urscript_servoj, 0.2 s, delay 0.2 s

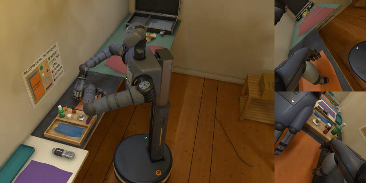R joints 17 64 -35 113 78 -52 -28, 436 -251 50, 0 1 -100, 53 85 1, 72, tips 15 4 124, 21 90 125, 4 91 125, -13 91 122, -27 93 108. L joints 77 -1 -109 92 99 -40 -39, 303 -172 49, 0 0 -100, 53 85 -1, 72, tips 15 -4 124, 21 -90 126, 4 -91 125, -12 -91 122, -28 -92 108. Torso joints 720. Base. Camera 407 1260 1343, -20 -73 -65, -97 25 1
servoj([0.2955, 1.1103, -0.6096, 1.9684, 1.3587, -0.9088, -0.4958]) # right
rq_move(64) # right
set_thumb([0.015, 0.004, 0.124]) # right
set_index([0.021, 0.090, 0.125]) # right
set_middle([0.004, 0.091, 0.125]) # right
set_ring([-0.013, 0.091, 0.122]) # right
set_little([-0.027, 0.093, 0.108]) # right
servoj([1.3503, -0.0098, -1.8974, 1.6140, 1.7334, -0.7029, -0.6732]) # left
rq_move(64) # left
set_thumb([0.015, -0.004, 0.124]) # left
set_index([0.021, -0.090, 0.126]) # left
set_middle([0.004, -0.091, 0.125]) # left
set_ring([-0.012, -0.091, 0.122]) # left
set_little([-0.028, -0.092, 0.108]) # left
set_torso([0.720])
set_base([0.000, 0.000, 0.0000])

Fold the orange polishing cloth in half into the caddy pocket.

servoj([0.2604, 1.0634, -0.6407, 1.9044, 1.3174, -0.8527, -0.5448]) # right
set_thumb([0.015, 0.003, 0.124]) # right
set_middle([0.004, 0.090, 0.125]) # right
servoj([1.2884, -0.0234, -1.9397, 1.5504, 1.7212, -0.6670, -0.7287]) # left
rq_move(63) # left
set_thumb([0.015, -0.003, 0.124]) # left
set_ring([-0.012, -0.092, 0.122]) # left
set_base([0.000, 0.000, 0.0002])
